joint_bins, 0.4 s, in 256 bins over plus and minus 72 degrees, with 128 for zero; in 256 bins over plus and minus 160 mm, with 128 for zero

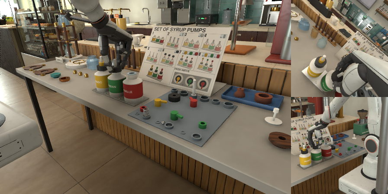R joints 5 3 129 24 15 -38, 580 1 129, 0 0 -100, 100 8 0, 40, tips 22 35 176, 34 97 178, 9 97 178, -15 61 79, -31 59 72. Torso joints 478. Base. Camera 19 -576 338, 73 55 -41, 59 -81 -4

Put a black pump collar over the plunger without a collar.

123 127 130 72 125 200 48 128 128 128 128 128 128 128 128 128 128 128 128 128 128 128 128 128 128 128
